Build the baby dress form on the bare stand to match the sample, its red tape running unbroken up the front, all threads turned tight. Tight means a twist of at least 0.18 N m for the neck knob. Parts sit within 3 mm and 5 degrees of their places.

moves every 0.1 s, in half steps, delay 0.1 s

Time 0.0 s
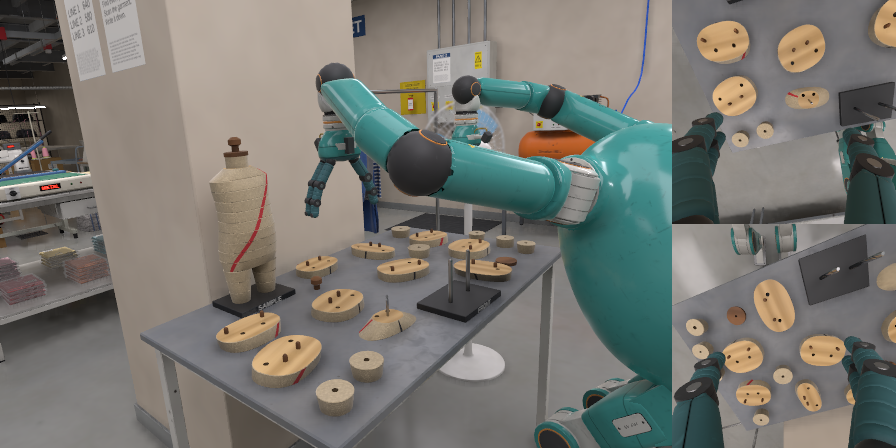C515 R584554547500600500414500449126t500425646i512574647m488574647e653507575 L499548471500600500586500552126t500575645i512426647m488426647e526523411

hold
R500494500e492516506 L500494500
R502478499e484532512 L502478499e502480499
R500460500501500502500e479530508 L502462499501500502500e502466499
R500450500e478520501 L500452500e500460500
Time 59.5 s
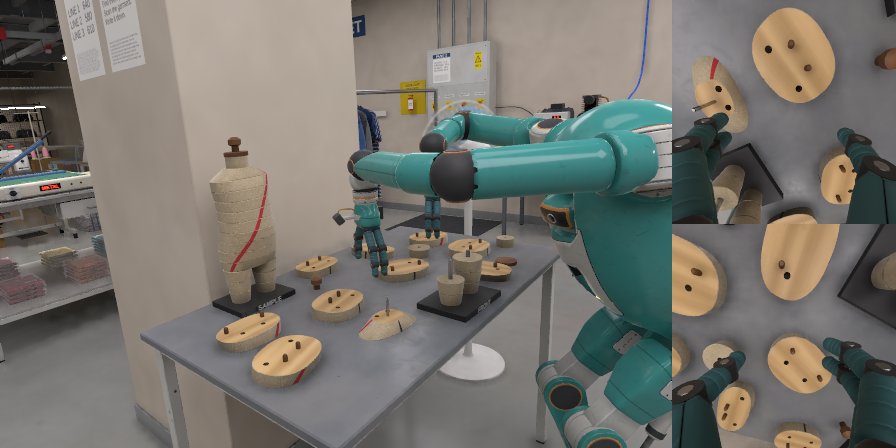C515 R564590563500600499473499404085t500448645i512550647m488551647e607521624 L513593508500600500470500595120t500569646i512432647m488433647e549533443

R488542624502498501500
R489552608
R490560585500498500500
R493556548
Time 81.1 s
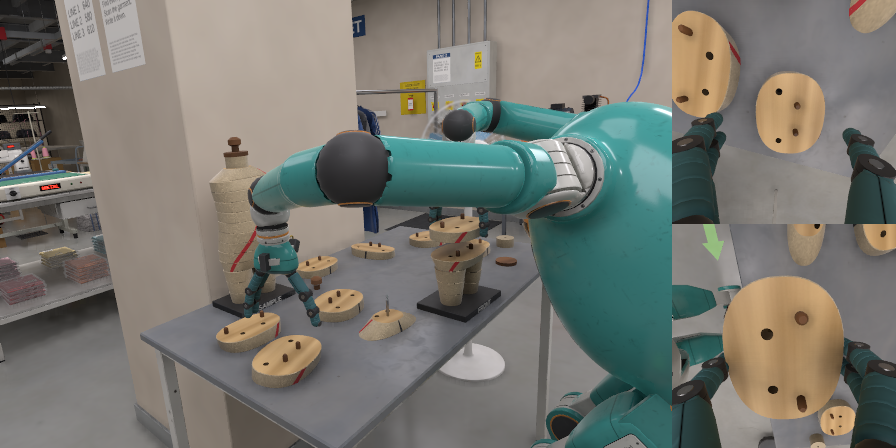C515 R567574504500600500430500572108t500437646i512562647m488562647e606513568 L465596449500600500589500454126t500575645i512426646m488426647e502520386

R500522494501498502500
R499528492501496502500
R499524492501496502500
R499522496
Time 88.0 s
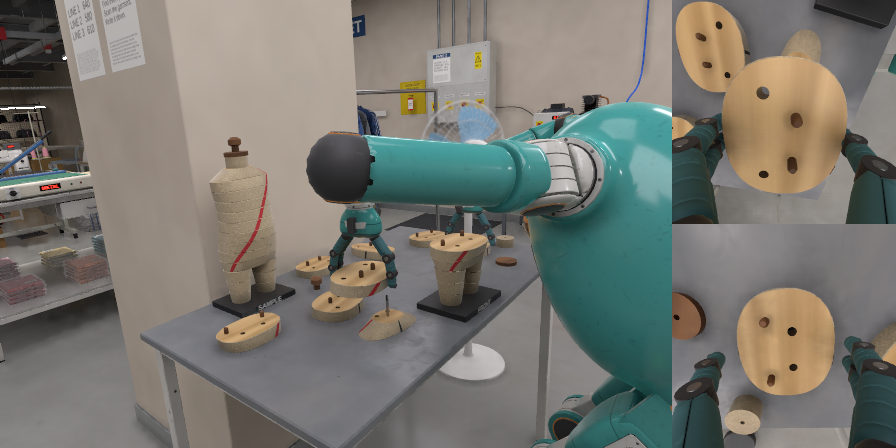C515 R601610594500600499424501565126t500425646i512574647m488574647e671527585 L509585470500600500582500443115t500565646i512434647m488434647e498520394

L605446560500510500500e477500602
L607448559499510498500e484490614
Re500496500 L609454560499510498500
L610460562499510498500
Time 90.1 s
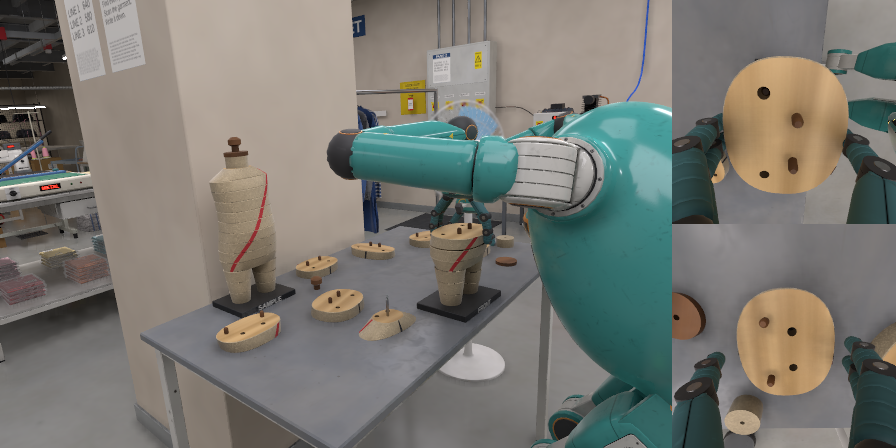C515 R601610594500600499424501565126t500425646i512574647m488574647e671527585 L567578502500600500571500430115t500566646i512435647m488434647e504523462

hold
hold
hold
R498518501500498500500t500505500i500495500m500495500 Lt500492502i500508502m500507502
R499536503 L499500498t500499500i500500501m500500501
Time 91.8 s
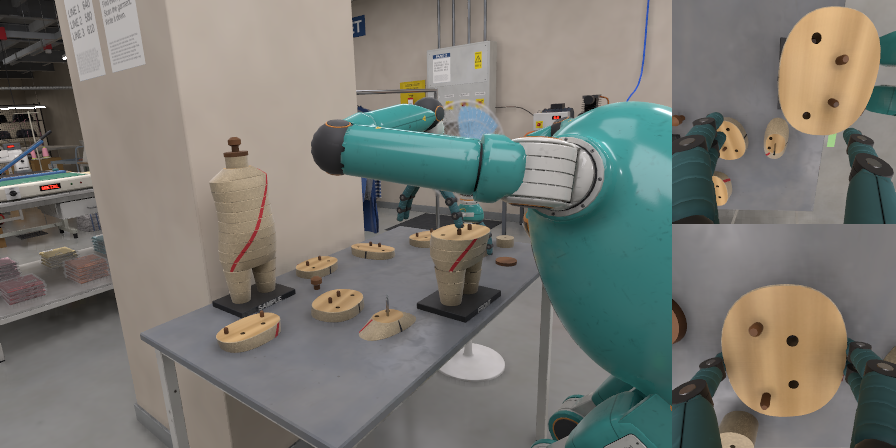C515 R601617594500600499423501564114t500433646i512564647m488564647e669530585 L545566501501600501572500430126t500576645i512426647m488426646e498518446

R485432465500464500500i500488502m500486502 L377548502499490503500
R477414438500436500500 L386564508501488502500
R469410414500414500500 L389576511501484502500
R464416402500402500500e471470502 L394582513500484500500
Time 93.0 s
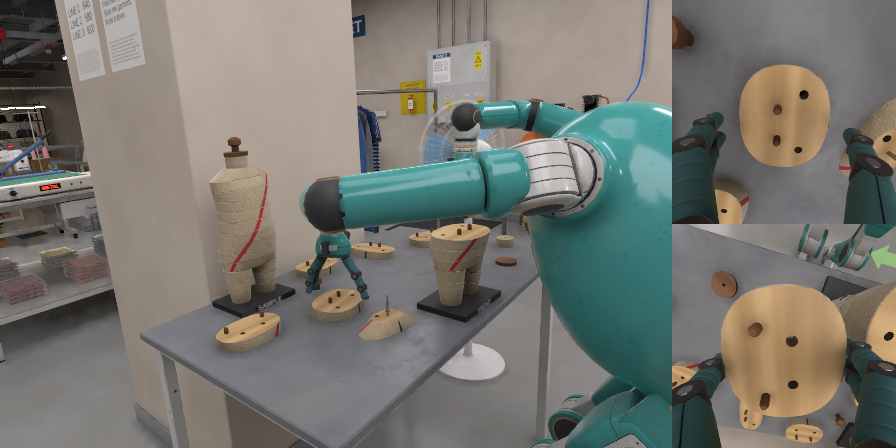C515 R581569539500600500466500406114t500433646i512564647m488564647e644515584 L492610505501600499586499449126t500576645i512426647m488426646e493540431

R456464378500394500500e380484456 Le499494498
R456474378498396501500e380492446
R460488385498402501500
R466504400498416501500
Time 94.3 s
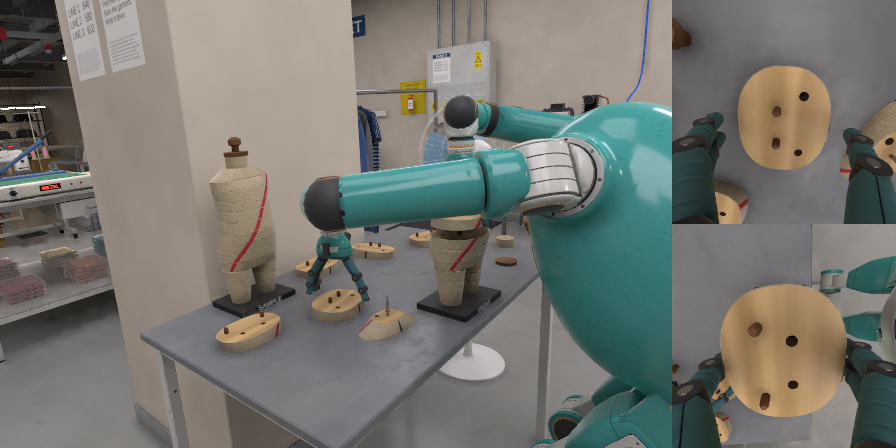C515 R568567501501600500572499430114t500433646i512564647m488564647e604516566 L492610505500600499586500449126t500576645i512426647m488426646e493539431

R500528500
R500522500
R502512499
hold
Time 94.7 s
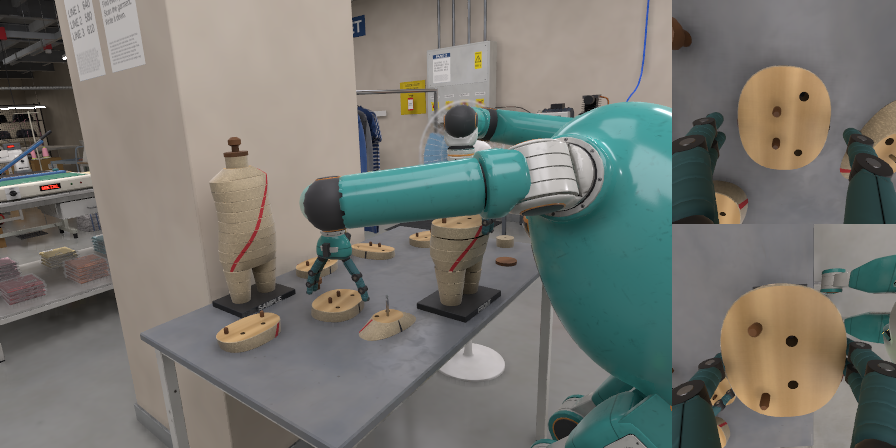C515 R568572502501600500571499430114t500433646i512564647m488564647e603519567 L492610505500600499586500449126t500576645i512426647m488426646e493539431

R500502500
hold
hold
Rt500514503i500491502m500490502 L500518500t500495500i500504500m500505500
R500500500t500505501i500497501m500497501 L498536501i500505500m500506500
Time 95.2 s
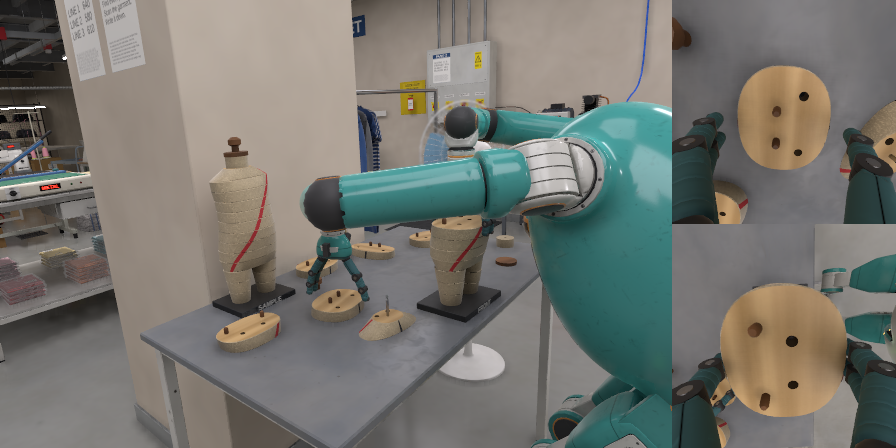C515 R568572501501600500571500430114t500433646i512564647m488564647e603519567 L492610505500600499586500449126t500576645i512426647m488426646e493539431

Rt500499500i500501500m500501500 L498540501t500495500m500505500
Rt500498500i500502500m500502500 L498528501t500496500i500504500m500505500
Rt500497500i500503500m500503500 L500516500t500496500i500504500m500505500
R500496500t500496500i500504500m500504500 Li500504500m500505500
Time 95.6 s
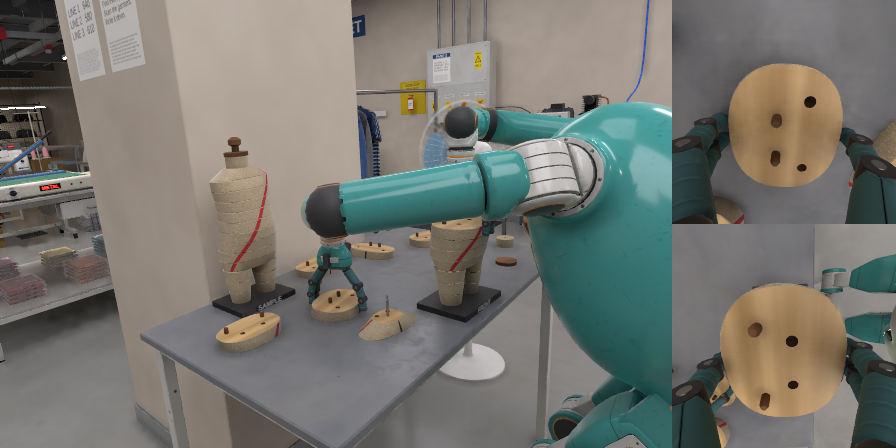C515 R568572502501600500571499430117t500431645i512566647m488566646e603519567 L492616505500600499586499449121t500570646i512431647m488432647e494543432

R501480504500502500500t500495500i500505500m500506500 Lt500497500i500503500m500501500
R505462513500508500500t500497500i500504500 Lt500502500i500504499m500499500
R512450545500526500500i500503500e544466527 Lt500498501i500501500m500503501
R521446582500546500500e576462545 Lt500490503i500506502m500509502
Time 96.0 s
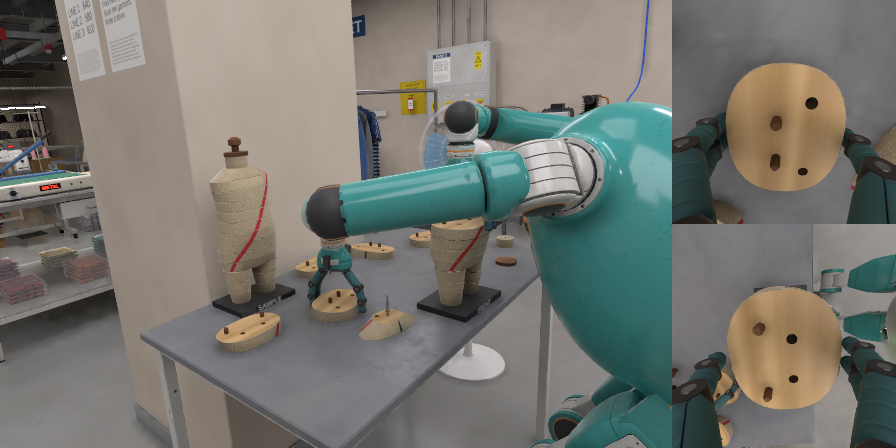C515 R568568503501600500570499428126t500426645i512572647m488572646e605517567 L492618505500600499586500449116t500568645i512435647m488435646e494543432

R530460611500562500500 Lt500482503i500510503m500514502
R531482625500572500500 Lt500481503i500513503m500515502
R526502631500580500500 Lt500482502i500513502m500516502
R518516632500588500500 L500496500
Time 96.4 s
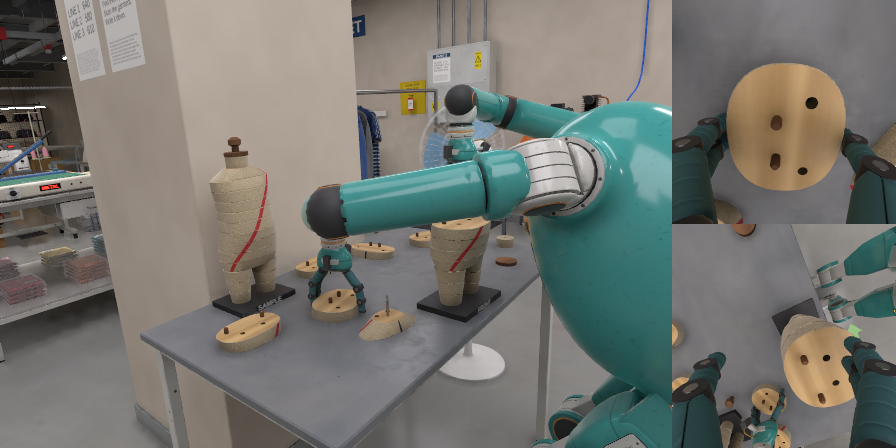C515 R574560524500600499534499406126t500426645i512573647m488573646e624512578 L492617505500600500586500449112t500566646i512437647m488437647e494543432

R510532628501594497500e583510523 L504480501500496500500i500513502
R503546626501598497500e570514517 L509456501500488500500
R501552625502600499500e556518514 L528422501500462500500
R501554625502600499500e544520510 L550398497500432500500
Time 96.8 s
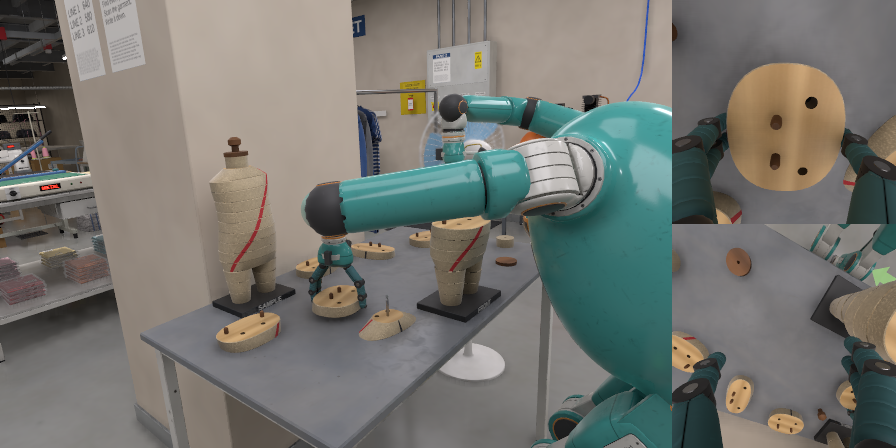C515 R576565548501600499475499403126t500426645i512573647m488573646e643515584 L493615505500600500587500451112t500566646i512437647m488437647e494541432

R501552619503598501500 L566390499500412500500
R499552613503594501500 L573398497499402498500
R498550611503592501500 L574400499499398498500
R499548609501590502500 L574402499499398498500
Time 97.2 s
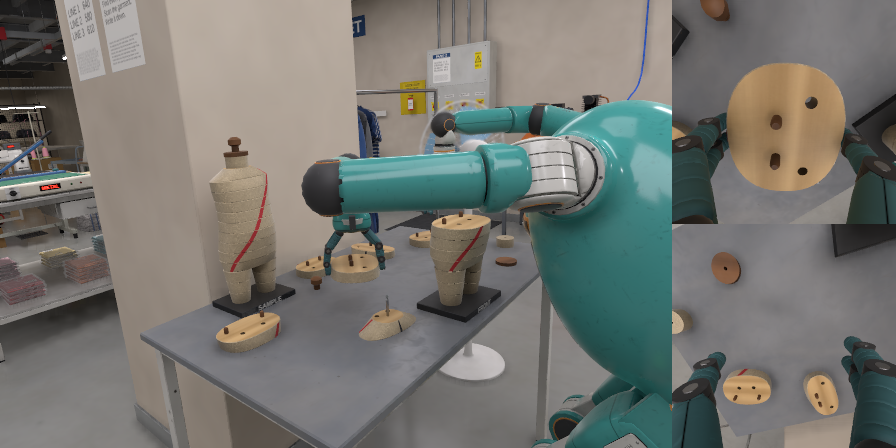C515 R576578577501600499412500453126t500426645i512573647m488573646e650519585 L506591505500600500599500510112t500566646i512437647m488437647e493531431

R499548607500588500500e494518502 L578406499499398498500e507450525
R498548605500588500500e481518501 L580408498499398498500e511416524
R496548606503588501500 L582414498499398498500
R497548603503586501500 L588422496499398498500e527408526
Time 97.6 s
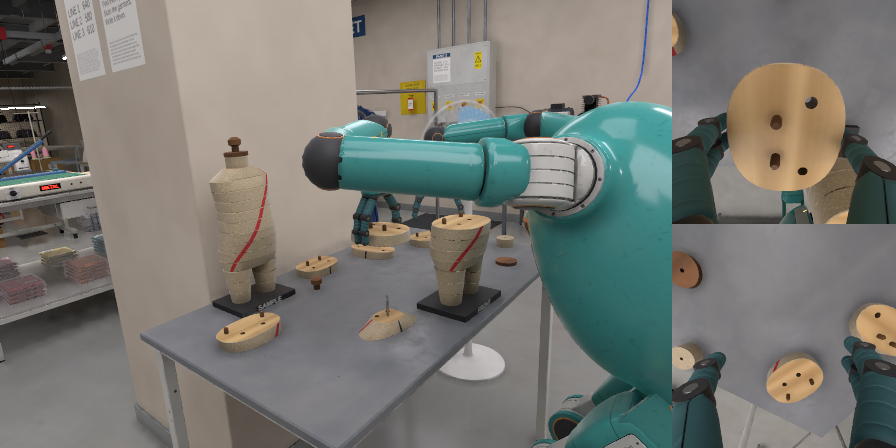C515 R576588601501600498402501518126t500426645i512573647m488573646e649524586 L522571505500600500566500575112t500566646i512437647m488437647e495519435

R498552599502582499500 L596438495499400498500e527420528
R497554586502570499500 L600452493499402498500e530436536
R496556570503558501500 L606470493499404498500e531450544
R494556553503546501500 L608484493499406498500e535454549
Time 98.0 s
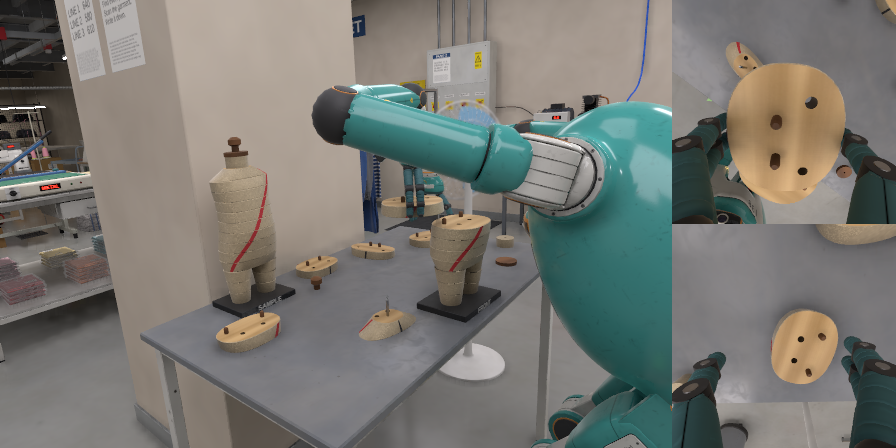C515 R577599622501600499429502570126t500426645i512573647m488573646e640531585 L542557504500600501498499600112t500566646i512437647m488437647e500503441

R495546532503528501500 L610498492499406498500e541456555
R496536512503512501500 L595514493499418498500e537466550
R497516503 L560526495499448498500e524486536
L525526497499476498500e509500518
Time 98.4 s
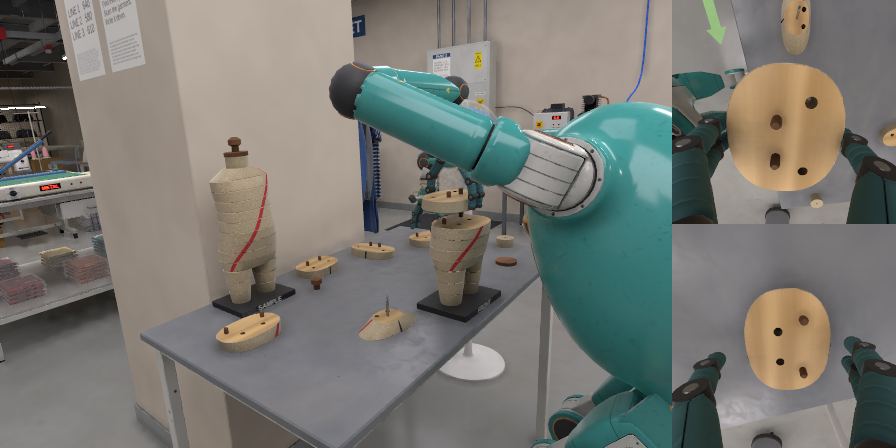C515 R576609630500600500448501585126t500426645i512573647m488573646e633538583 L564557502500600500437500578112t500566646i512437647m488437647e508494452

R497500499500498500500 L504516501
L500504500
hold
hold
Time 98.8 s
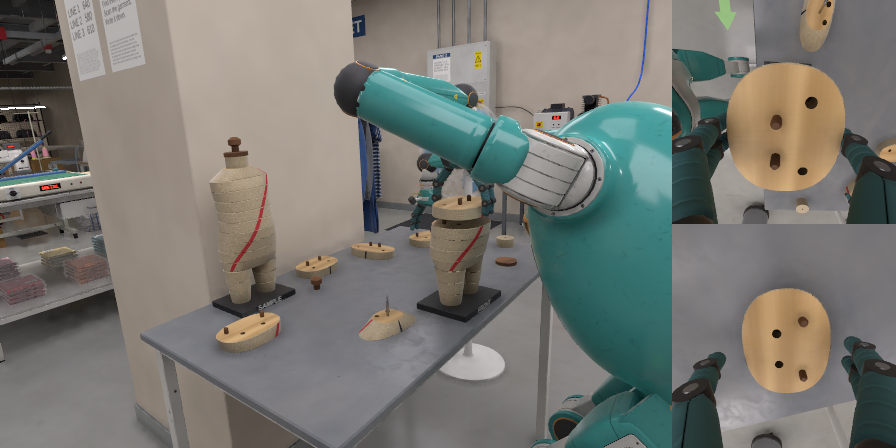C515 R576610630500600500447500585126t500426645i512573647m488573646e632538583 L568560502500600500429500570112t500566646i512437647m488437647e509494455

hold
L500512500
L500526500498500501500
L500528500
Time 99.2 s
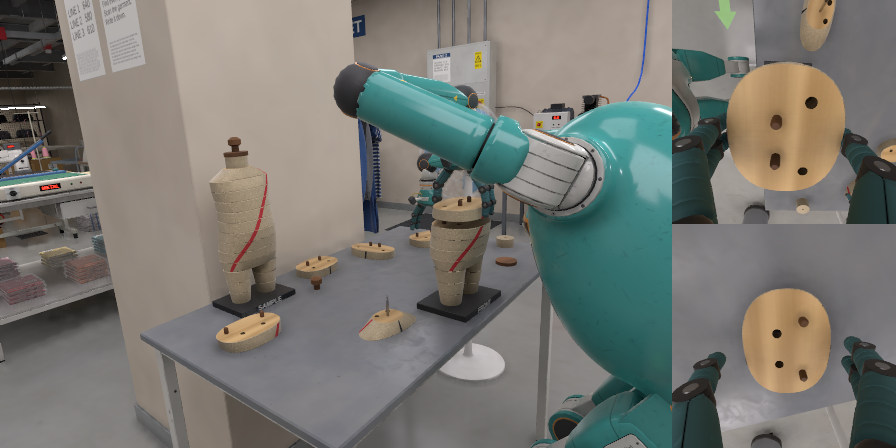C515 R576610630500600500447500585126t500426645i512573647m488573646e633538583 L568562502501600500429501571112t500566646i512437647m488437647e509494455

L500522500
L500512500
hold
hold
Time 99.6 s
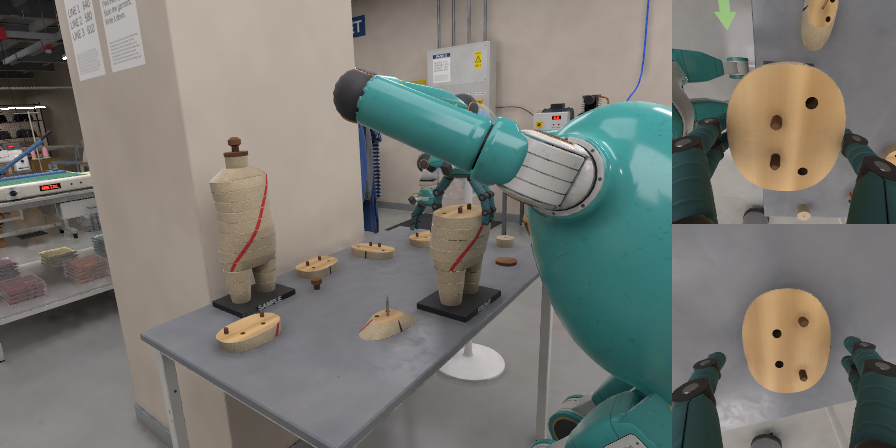C515 R576610630500600500447500585126t500426645i512573647m488573646e633538583 L568566502500600499429501570112t500566646i512437647m488437647e509496457

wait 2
R498512501t500506500i500495500m500494500 L500502500t500491502i500506501m500508501
R499522503 L500500500t500501500i500500501m500500501
R499530503t500505500i500496500m500495500 L500498500500500500500t500502500i500498500m500498500
R498528501t500504500i500496500m500495500 Lt500502500i500497500m500497500
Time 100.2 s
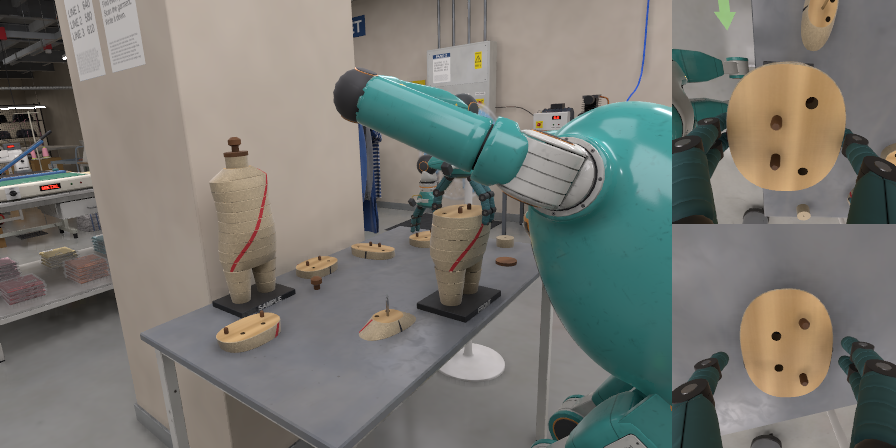C515 R576612630500600500447500585121t500430646i512569647m488568647e632539583 L568566502500600499429501570114t500567646i512436647m488436647e509496457

R499524498i500496500m500495500 L500500500t500503500i500497500m500497500
R500516500t500503500i500496500m500495500 L498498501t500507500i500493500m500492500
R500508500t500503500i500496500m500499500 L498482501500502500500i500493500
Rt500503500i500496500m500501500 L489464500500508500500m500495500
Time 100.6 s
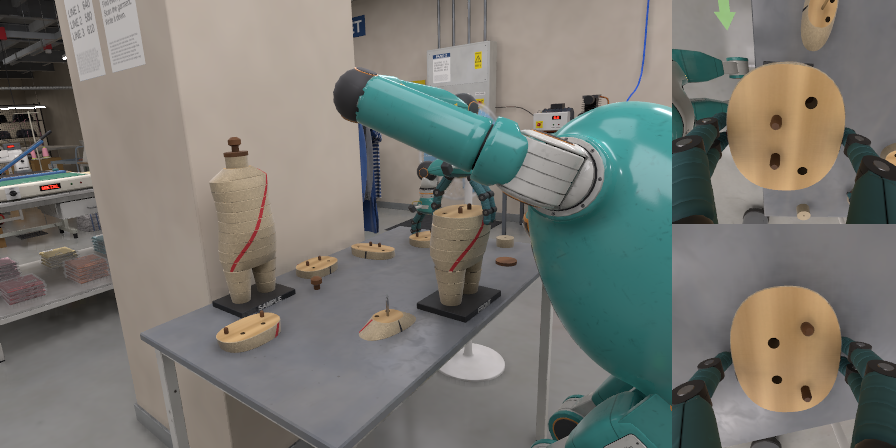C515 R576617630500600500447500585112t500434646i512564647m488563646e630542582 L568565502500600499429501571123t500571646i512431647m488431647e509496457

R500500500t500503500i500496500 L461452497500528500500
Rt500499500i500501500m500499500 L429454498500550500500
Rt500506502i500496501m500493501 L399478498500570500500i500500499
Rt500513503i500490502m500488502 L381508501500584500500e460544436
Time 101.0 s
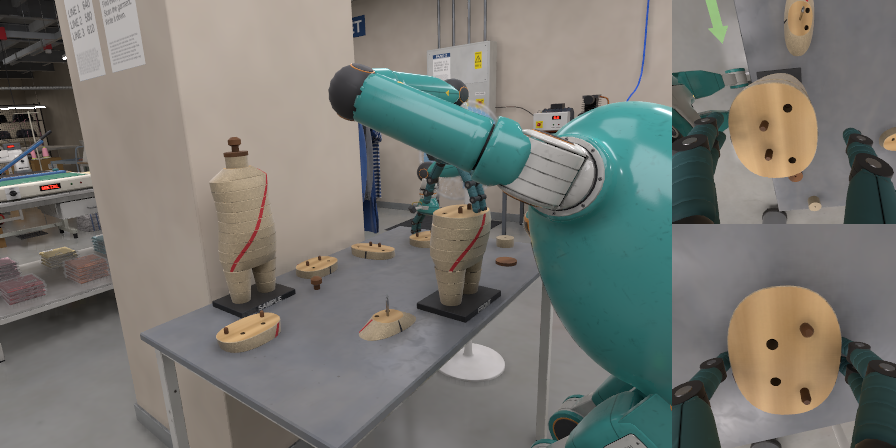C515 R576617630500600500447500585110t500436645i512562647m488564646e630542582 L560556502500600500445500583126t500575646i512426647m488426647e506496449

Rt500518502i500486502m500485502 L378536504500588500500e464550441
L381554507501586502500
Rt500518501i500486501m500485501 L384562510501584502500
R500498500t500517501 L387564511501582502500
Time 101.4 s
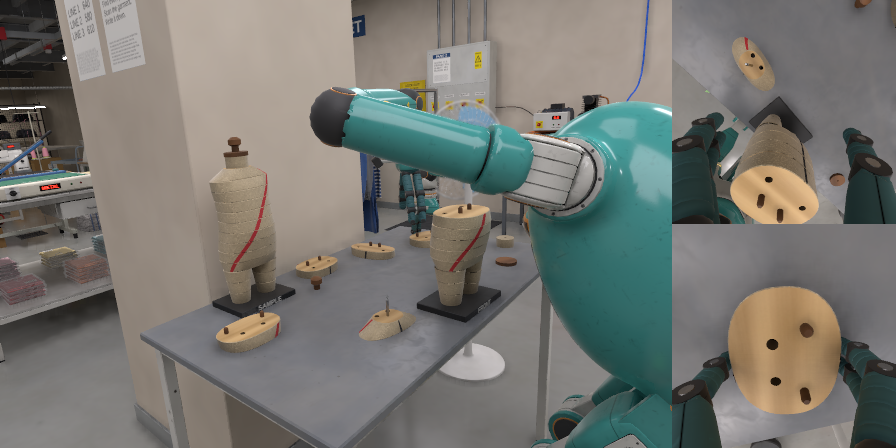C515 R576617630500600500447501585106t500438646i512561647m488561647e630542582 L534562502500600500503500600126t500575646i512426646m488426647e498506437

R500482494 L389566511501582502500
R498460484 L390568513503582501500e489538481
R495434457500498500500 L390566513503582501500
R495420427500496500500e555442516 L392564512501582502500
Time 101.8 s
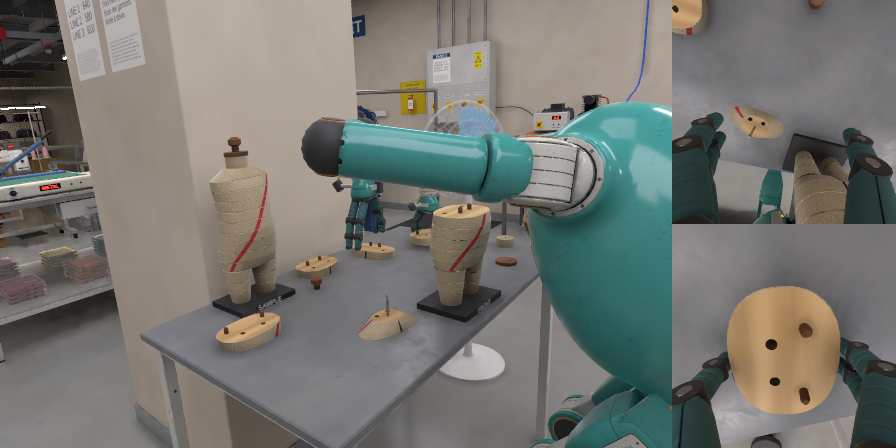C515 R575614629500600500447500585106t500437646i512560647m488560647e633540583 L510577504500600500559500581126t500575646i512426646m488426647e494517431

R493416405500494500500e555438512 L400560511501576502500
R494422389497494499500e547450506 L412554511501566502500
R493428381497494499500e535458502 L435540509501548502500
R491428382498494501500e519458499 L460524506503530501500
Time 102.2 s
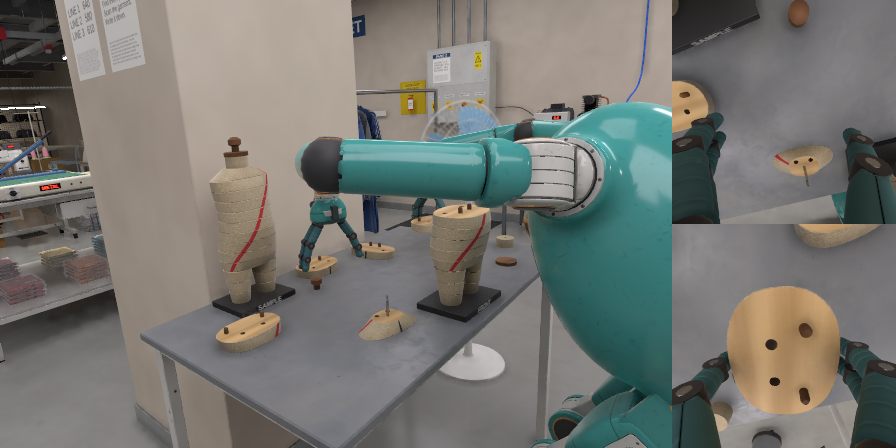C515 R574597610500600500444500583106t500437646i512560647m488560647e644528586 L488590506501600499592500538126t500575646i512426646m488426647e493524432

R490430380498494501500 L482510502503514501500
R492432379497494499500
R490428380497494499500
R490430380497494499500 L501500502
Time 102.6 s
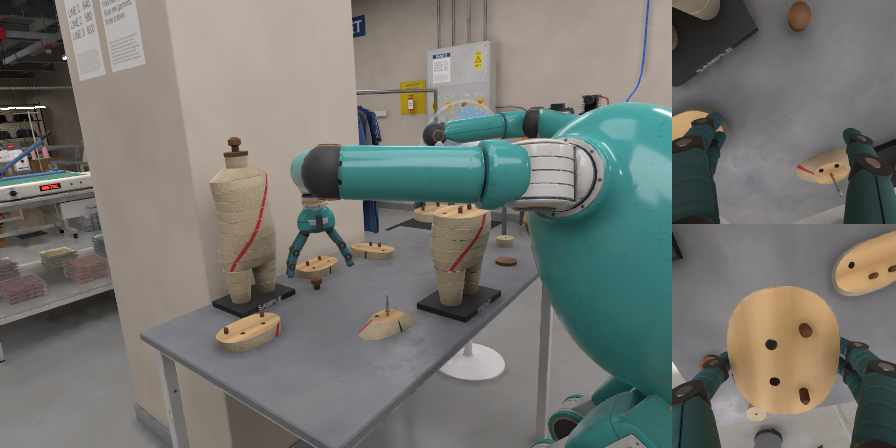C515 R572582584500600500440500580106t500437646i512560647m488560647e647520585 L483593507500600500597500525126t500575646i512426646m488426647e493526433

R490432380497494499500
R490434380497494499500e463460486
R492434379499494498500
R492434377500494500500
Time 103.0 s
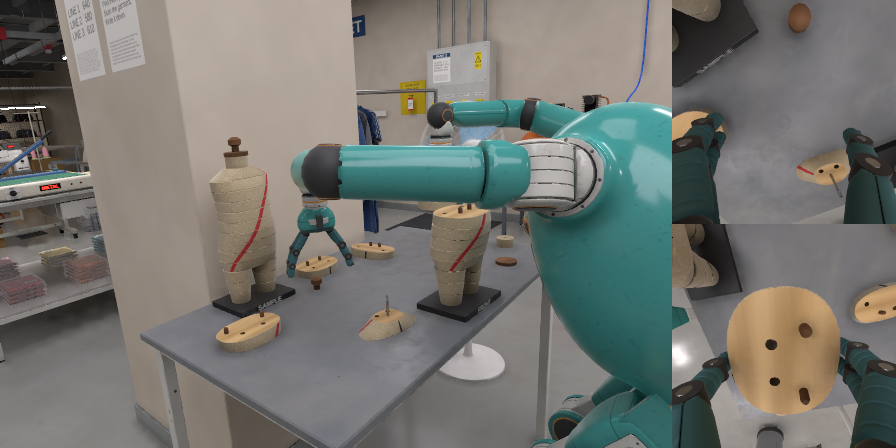C515 R570567559500600500437500578106t500437646i512560647m488560647e641513583 L483593507500600500597500525126t500575646i512426646m488426647e493526433

R492442377498492501500
R493448375497492499500
R493456370499494498500
R493466369500494500500e423458447
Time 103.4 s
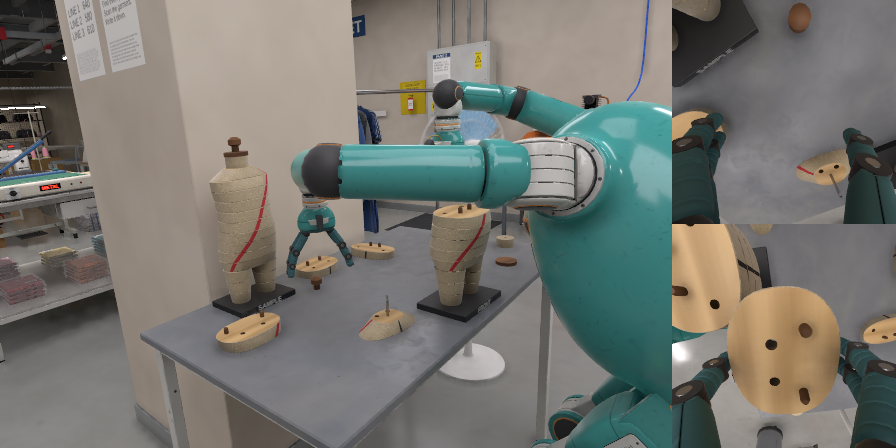C515 R569555533500600500433500574106t500437646i512560647m488560647e628505577 L483593507500600500597500525126t500575646i512426646m488426647e494526433

R493482377498494501500e427468446
R495500393497494499500e435480449
R497514429
R498524465500498500500
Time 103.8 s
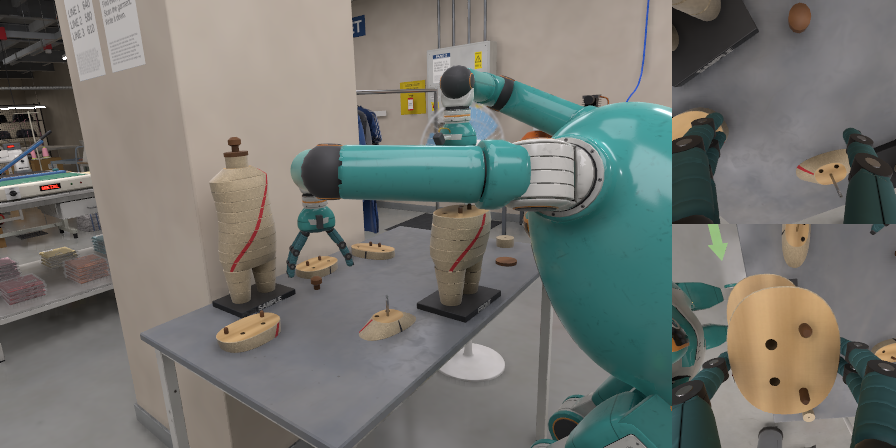C515 R568550509501600500430500572106t500437646i512560647m488560647e612498566 L483593507500600500597500525126t500575646i512426646m488426647e493526433

R498518488
hold
R500500500498500501500
hold
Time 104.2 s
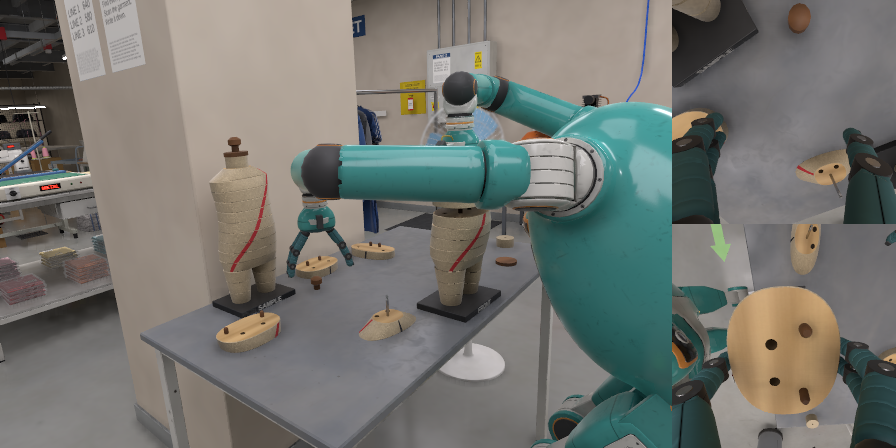C515 R567554502501600500429500571106t500437646i512560647m488560647e608499564 L483593507500600500597500525126t500575646i512426646m488426647e493526433

hold
hold
R499502503500498500500
R499508503
R499516503
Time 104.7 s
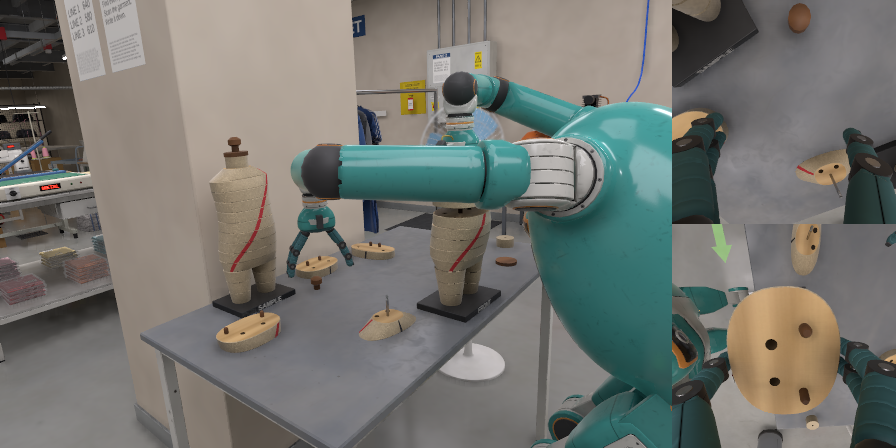C515 R567554502501600500429501570106t500437646i512560647m488560647e608499564 L483593507500600500597500525126t500575646i512426646m488426647e493526433

R500520500
R499520498
R500518500
R500512500
